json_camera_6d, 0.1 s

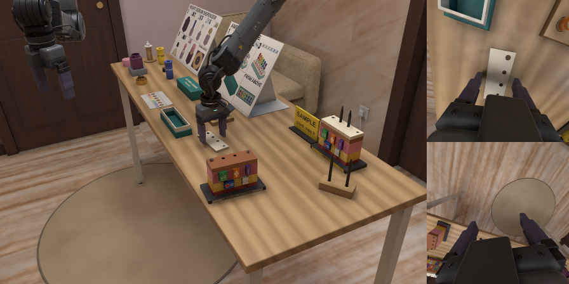R -420 -137 994, 5 86 51, -84 -24 48, 94. L -2 -20 1272, 5 86 51, 86 -30 41, 68. Base. Camera 1481, -5 -86 -51
{"right": {"position": [-0.420, -0.137, 0.994], "rotation": [-0.533, 0.456, -0.713, -0.845, -0.239, 0.479], "gripper": 0.094}, "left": {"position": [-0.002, -0.020, 1.272], "rotation": [-0.508, -0.421, 0.752, 0.860, -0.297, 0.414], "gripper": 0.068}, "base": [0.000, 0.000, 0.000]}

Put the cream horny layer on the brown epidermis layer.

{"right": {"position": [-0.420, -0.137, 0.994], "rotation": [-0.533, 0.456, -0.713, -0.845, -0.239, 0.479], "gripper": 0.094}, "left": {"position": [-0.002, -0.010, 1.278], "rotation": [-0.508, -0.421, 0.751, 0.860, -0.297, 0.415], "gripper": 0.038}, "base": [0.000, 0.000, 0.000]}
